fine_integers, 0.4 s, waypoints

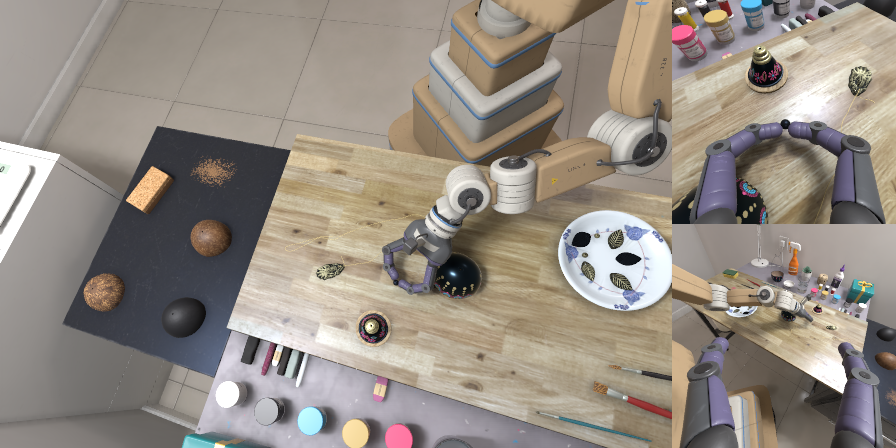R 297 68 361, 24 82 -52, 96 -27 2, 126, tips 0 -74 146, 0 74 147. L 553 421 22, 72 19 -67, 25 -97 0, 5, tips 0 13 130, 0 -9 131. Camera 619 589 839, -2 -38 -92, -87 47 -17
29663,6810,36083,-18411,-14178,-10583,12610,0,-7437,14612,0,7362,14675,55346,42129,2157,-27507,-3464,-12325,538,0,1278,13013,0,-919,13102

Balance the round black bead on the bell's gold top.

29623,6794,36069,-18415,-14166,-10590,12610,0,-7436,14613,0,7361,14675,59162,44332,7307,-27493,-3460,-12355,39,0,1070,12904,0,-469,12902
